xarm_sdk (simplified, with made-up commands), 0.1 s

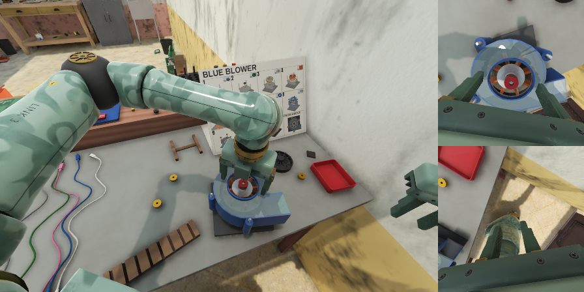R 390 -320 175, 0 0 -100, -30 -95 0, 34. L 407 22 139, 0 0 -100, -17 -99 0, 99. Base. Head 15 46. Camera 156 21 524, 67 18 -72, 26 -97 0
right.set_servo_cartesian([390.3, -320.4, 175.0, 179.8, -0.1, -17.7])
right.set_gripper_position(264)
left.set_servo_cartesian([406.8, 22.3, 138.7, -179.9, -0.2, -9.6])
left.set_gripper_position(762)
base.move(0.0, 0.0, 0.0)
head.move(15.1, 45.9)

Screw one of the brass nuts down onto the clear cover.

right.set_servo_cartesian([390.1, -320.3, 175.1, 179.8, -0.2, -17.7])
left.set_servo_cartesian([404.4, 33.6, 163.2, -179.9, -0.2, -12.1])
